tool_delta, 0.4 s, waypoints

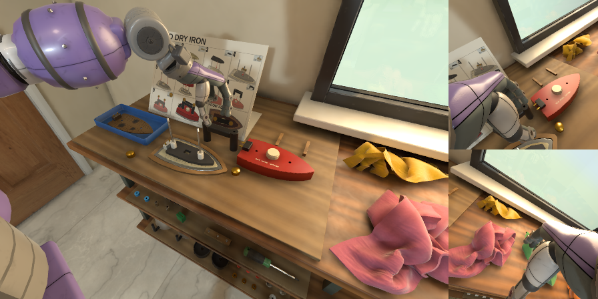R 382 241 49, 0 100 0, 65 0 76, 96, tips 15 -12 123, 21 106 124, 4 106 125, -13 107 122. L -19 277 418, 16 97 -17, -68 -2 -73, 45, tips 15 -17 125, 24 -77 126, 6 -77 125, -10 -40 66. Base. Head 41 43. Camera 458, 0 68 73, 100 0 0

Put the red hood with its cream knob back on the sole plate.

R500500500 L593404587505477474501t500500500i500500500m500500500r500500499 E500500
